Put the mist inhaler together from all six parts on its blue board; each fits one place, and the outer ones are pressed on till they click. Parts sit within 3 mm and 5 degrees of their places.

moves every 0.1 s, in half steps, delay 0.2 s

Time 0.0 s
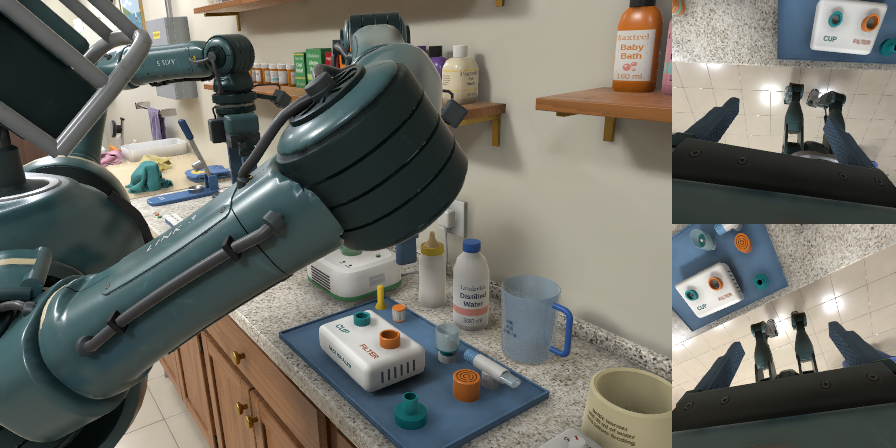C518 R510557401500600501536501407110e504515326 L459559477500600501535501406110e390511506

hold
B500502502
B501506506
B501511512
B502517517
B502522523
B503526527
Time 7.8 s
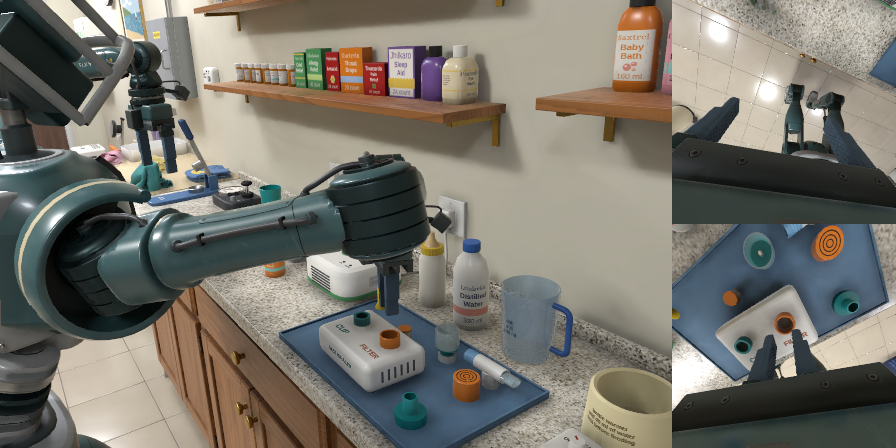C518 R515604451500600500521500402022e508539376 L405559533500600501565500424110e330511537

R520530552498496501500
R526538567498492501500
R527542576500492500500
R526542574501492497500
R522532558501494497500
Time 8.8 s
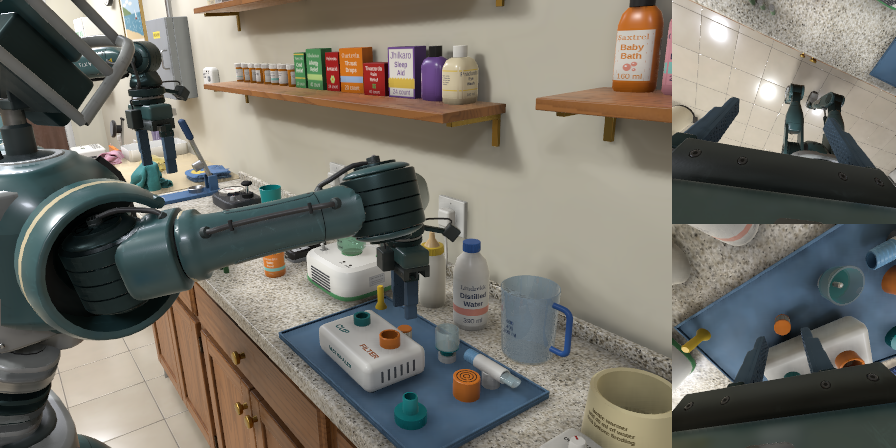C518 R523618475499600499529499404044e511545403 L405559533500600501565501424110e330511537

hold
hold
R500512500
R499524503
R499536503
R501540502e500512507
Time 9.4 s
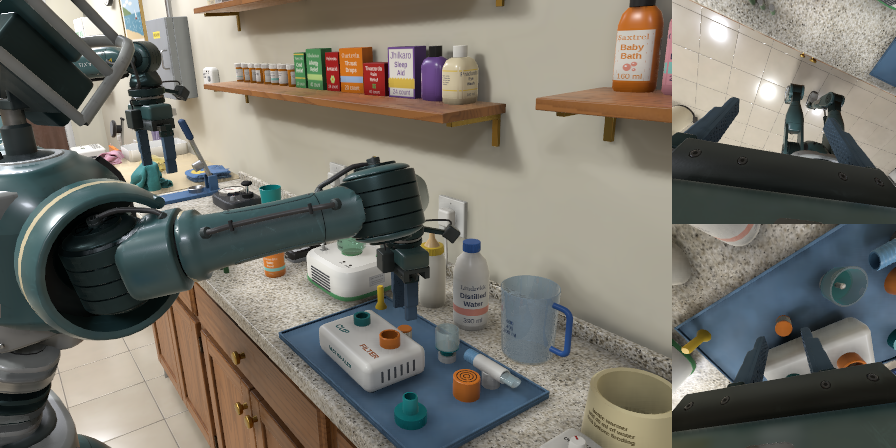C518 R523619475500600499529499404044e511545403 L405559533500600501565501424110e330511537

R500538500
R500528500
R500516500
hold
hold
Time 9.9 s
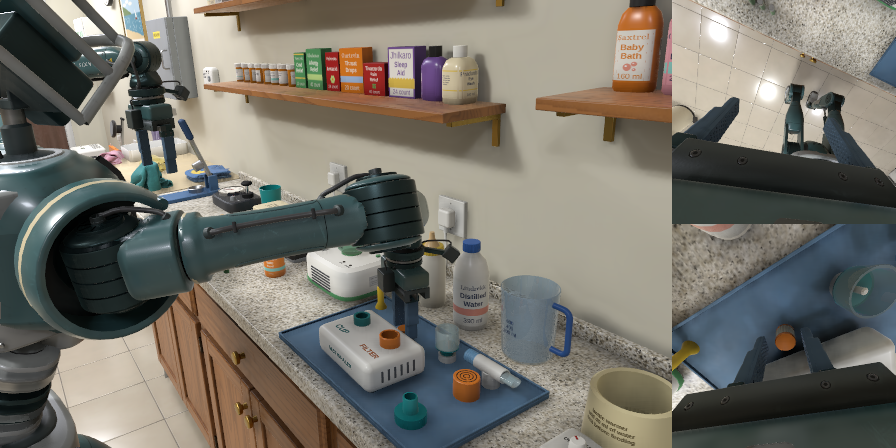C518 R523628475499600499529500404044e511549405 L405559533500600501565501424110e330511537

R500500500500500500478
hold
hold
hold
R500496500
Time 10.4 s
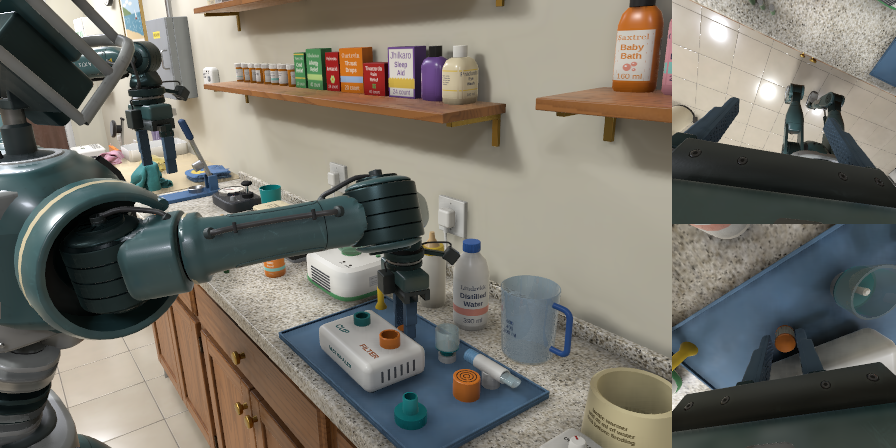C518 R523629475499600499529499404026e511549405 L405559533500600501565501424110e330511537

R500480500
R499460498500500500496
R496436491
R492418481
R485420460
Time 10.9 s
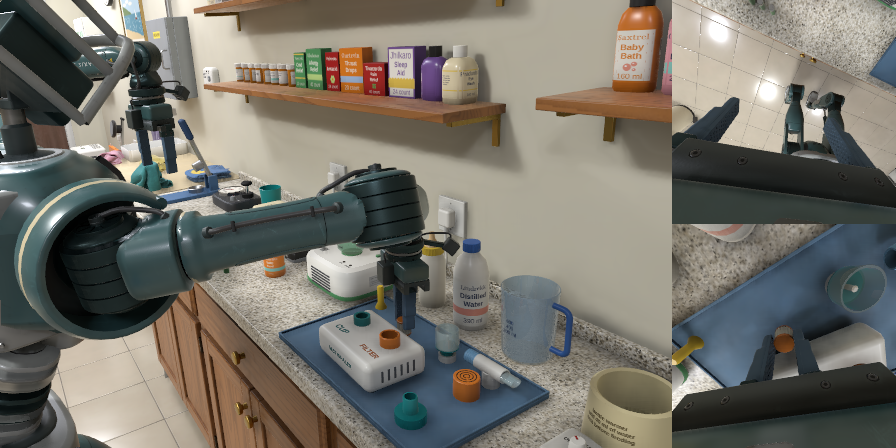C518 R523622475500600499529499404025e511547404 L405559533500600501565501424110e330511537

R478436438
R474458421e493476418
R471476416
R475488430
R484494451
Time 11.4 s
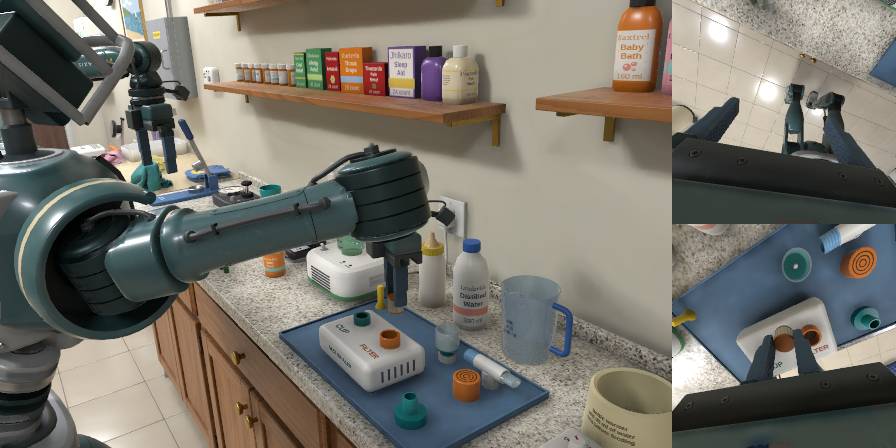C518 R518605460500600500529500404025e510539388 L405559533500600501565500424110e330511537

R492498477
R497500492
R500500500
hold
R500502500
R500514500
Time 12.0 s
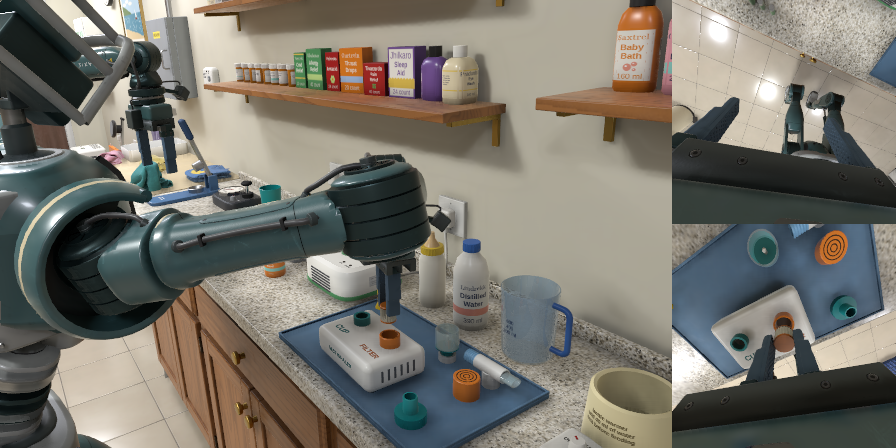C518 R515604451500600499529499404025e508539377 L405559533500600501565500424110e330511537

R503526501
R503528501
R502526499
R500524500
R500524500
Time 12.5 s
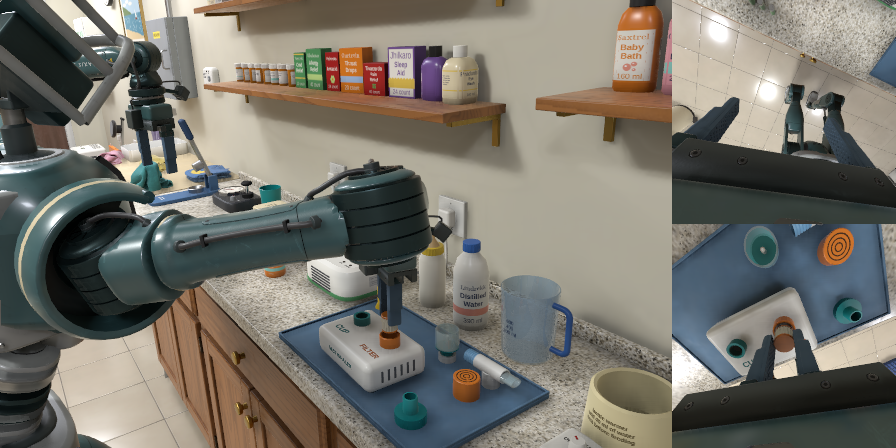C518 R515609451500600499529499404025e509541377 L405559533500600501565501424110e330511537

R500522500
R500520500
R500512500
hold
hold
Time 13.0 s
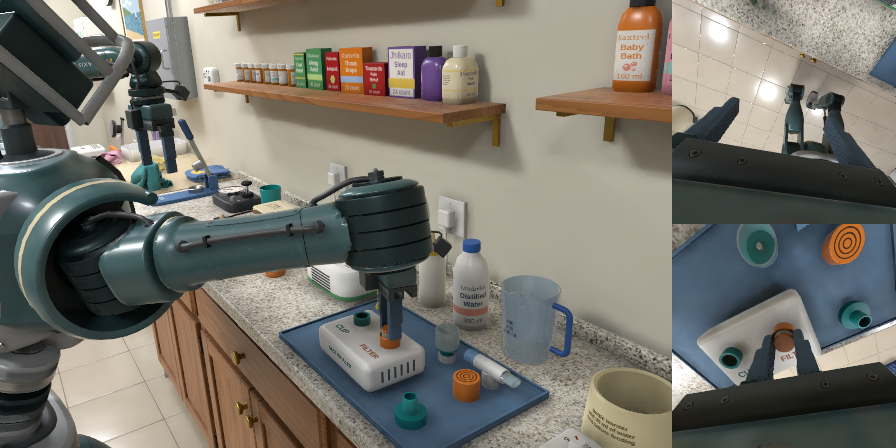C518 R515615451500600499529499404025e509543378 L405559533500600501565501424110e330511537

R500502500500500500513
hold
hold
hold
R502490499
R503474498
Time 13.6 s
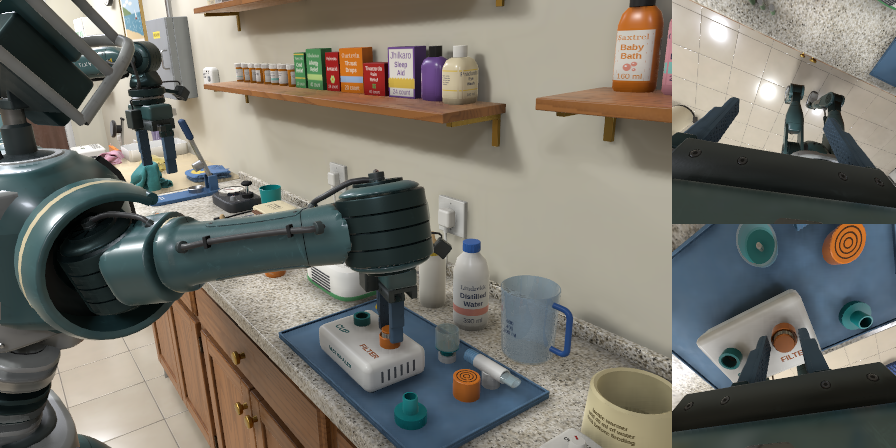C518 R515615451500600499529500404038e509543378 L405559533500600501565501424110e330511537

R518466488500502500521e494484487
R543470474500504500500
R563488461500506500500
R573512454500506500500
R574528453500506500500
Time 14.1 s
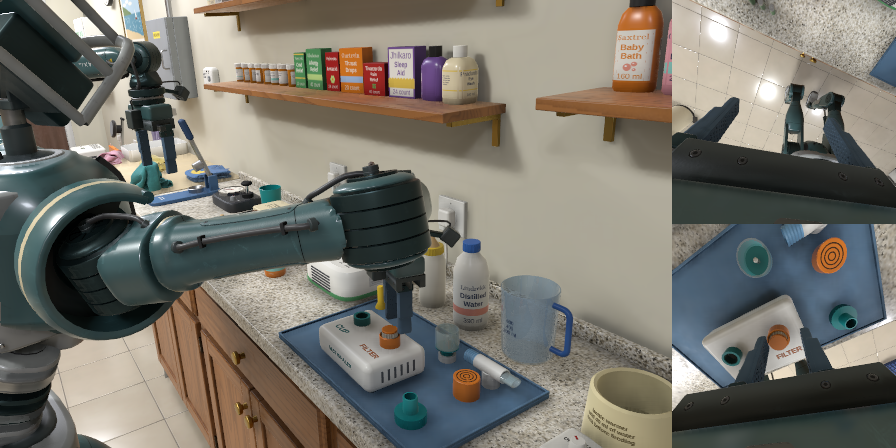C518 R520609448500600499528499404046e508541375 L405559533500600501565500424110e330511537

R573530454500506500500
R562526459500506500500
R545520470499504498500
R528512484499504498500
R513504494
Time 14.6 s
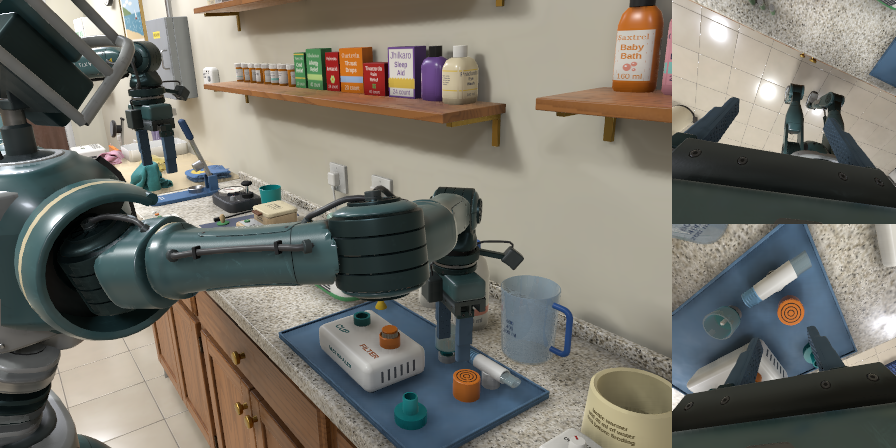C518 R539615436499600500522500403059e507546369 L405559533500600501565501424110e330511537

hold
hold
R498516501e501496504
R499532503
R499544503
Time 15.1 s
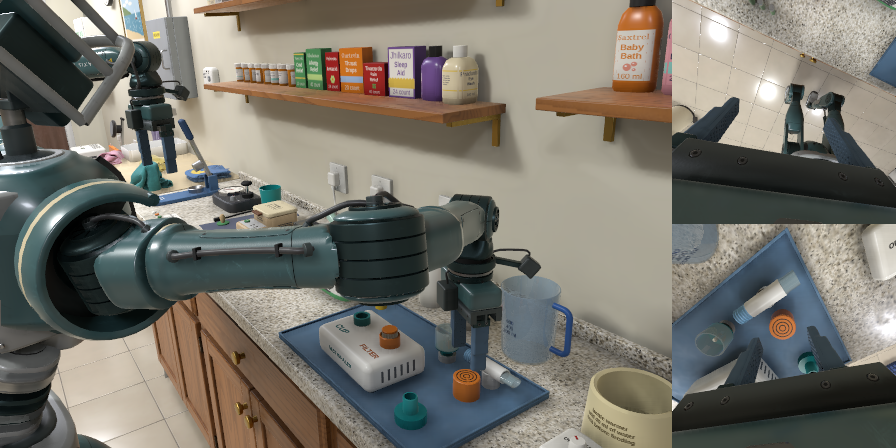C518 R543616433500600499521499402059e507547369 L405559533500600501565501424110e330511537

R500550500
R500546500
R500536500
R500520500
hold
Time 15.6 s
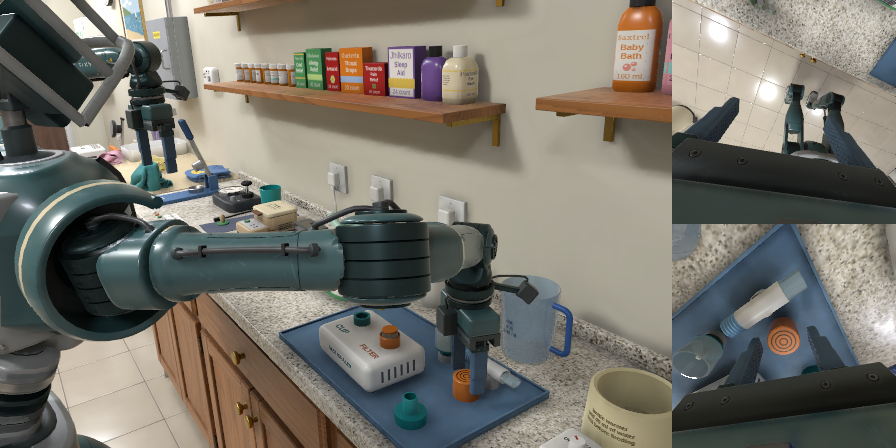C518 R543627434500600499521499402059e508549371 L405559533500600501565501424110e330511537

hold
R500500500500500500472
hold
hold
hold
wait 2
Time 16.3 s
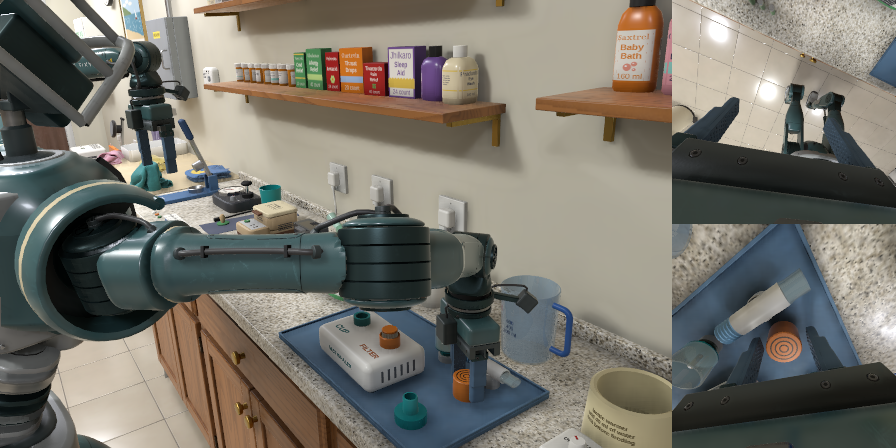C518 R543630434500600499521499402052e509550372 L405559533500600501565501424110e330511537

hold
hold
R500496500
R498478501
R497454502
R488428508
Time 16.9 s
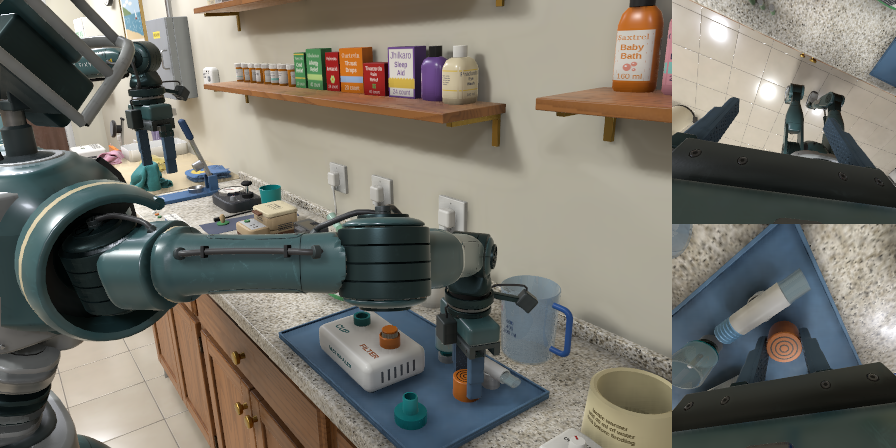C518 R543630434500600499521499402040e509550372 L405559533500600501565501424110e330511537

R474412519
R453420534e497468502
R433438547e500468514
R421458555e503476522
R418474557e504480528
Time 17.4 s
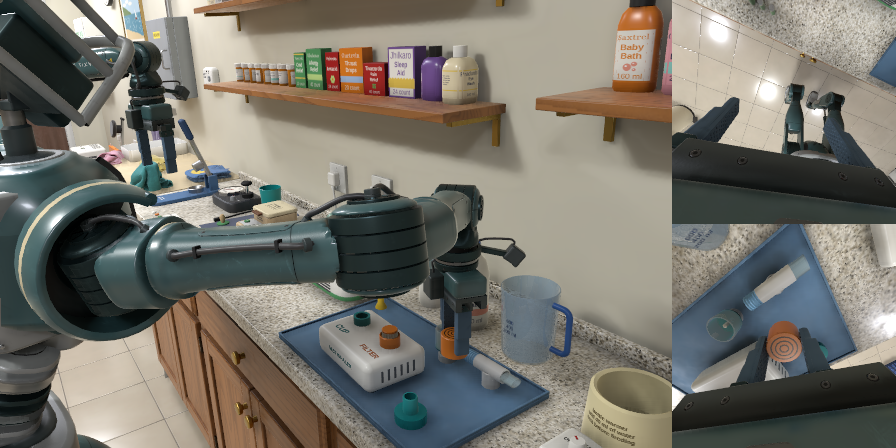C518 R537611438500600499521499402040e507544370 L405559533500600501565501424110e330511537

R433484547e504484528
R453490531e503488522
R477496516
hold
R500500500
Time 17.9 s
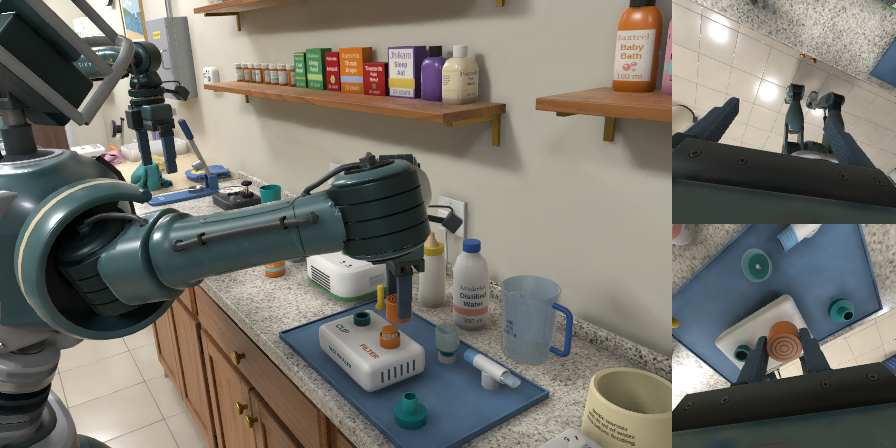C518 R518604451500600499521499402040e508539377 L405559533500600501565501424110e330511537

R500500500
R500502500
R493516497
R488530496
R491534497
R495532496
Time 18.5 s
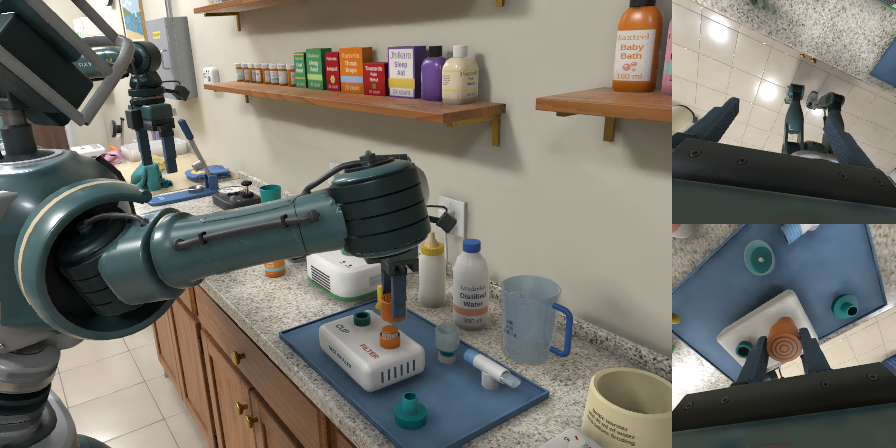C518 R516605451500600499521499402040e508539378 L405559533500600501565501424110e330511537

R498530497
R499528498
R500526500
R500526500
R500526500
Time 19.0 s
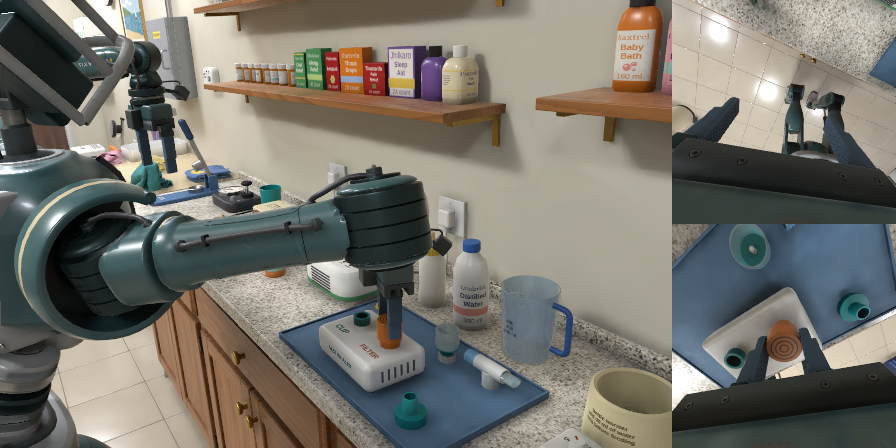C518 R515614450500600499521499402040e509542378 L405559533500600501565501424110e330511537

R500528500
R500530500
hold
hold
hold
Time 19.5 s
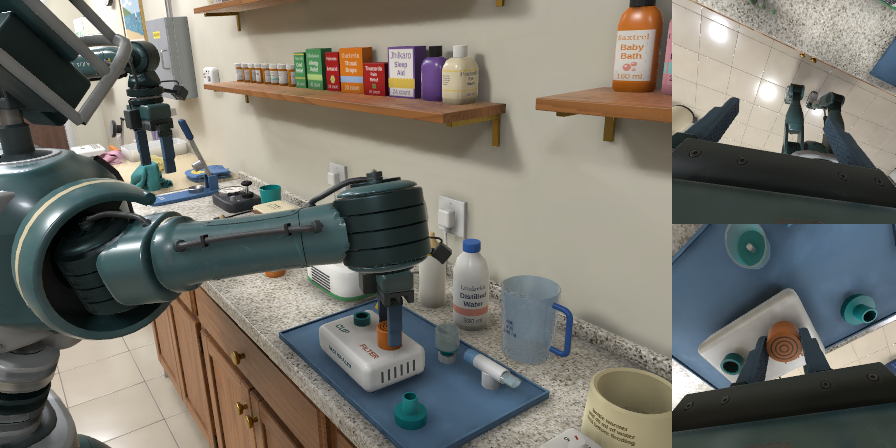C518 R515616451500600500521500402040e509544378 L405559533500600501565500424110e330511537

R500514500
R500500500
R500496500
hold
hold
hold
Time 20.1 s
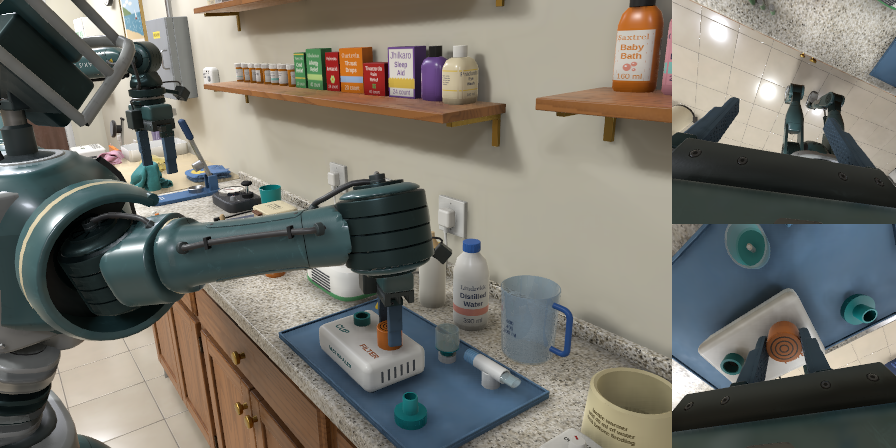C518 R515616451500600500521500402040e509544378 L405559533500600501565501424110e330511537

hold
R500500500500500500500
hold
hold
hold
R500500500500500500513
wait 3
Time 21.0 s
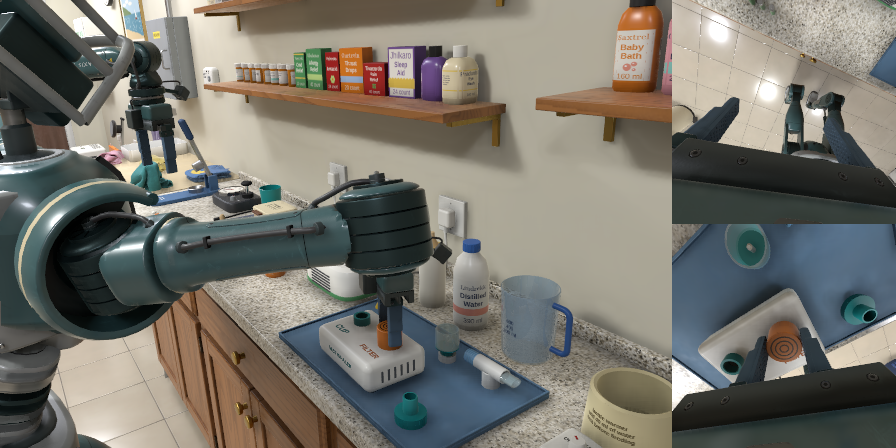C518 R515616451500600500521500402046e509544378 L405559533500600501565501424110e330511537

R500494500
R502478499
R511466502500506500500
R527472508500518500500
R543484514500526500506
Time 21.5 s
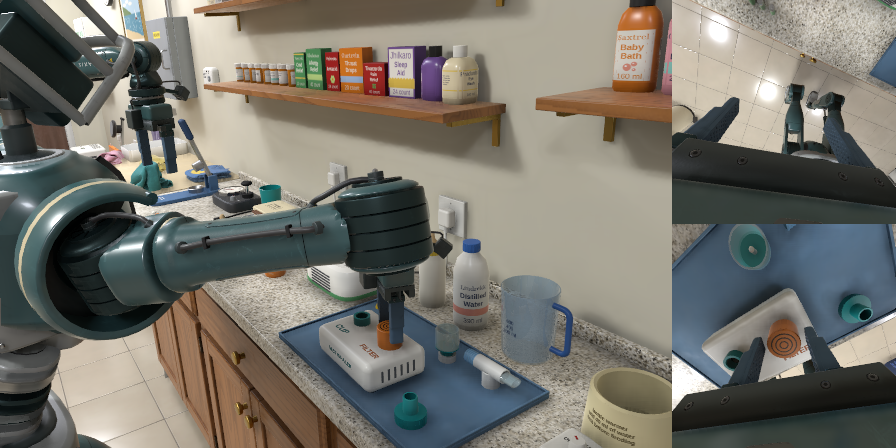C518 R515613451500600500520500402053e509543377 L405559533500600501565501424110e330511537

R552494516499530498500
R552500516499532498500
R552502516500532500500
R552500516500530500500
R550500514500530500500
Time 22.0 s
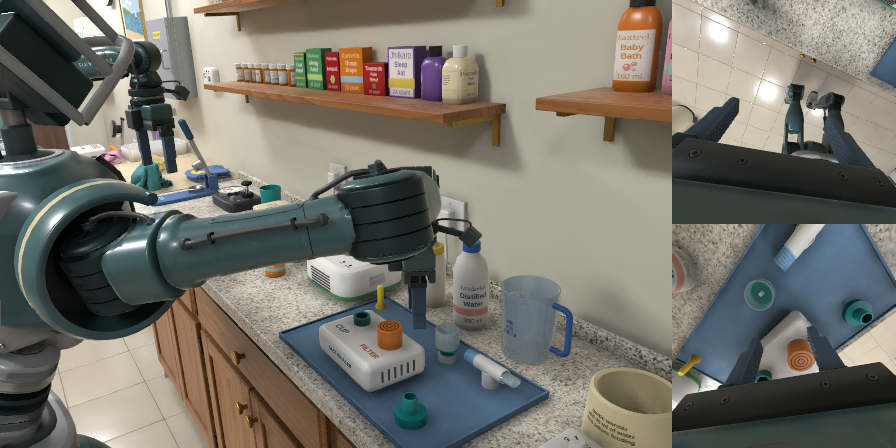C518 R528610454500600499494499400059e510542382 L405559533500600501565501424110e330511537

R545500513499528498500
R533500509501520497500
R521500506502512499500
R509500503
hold
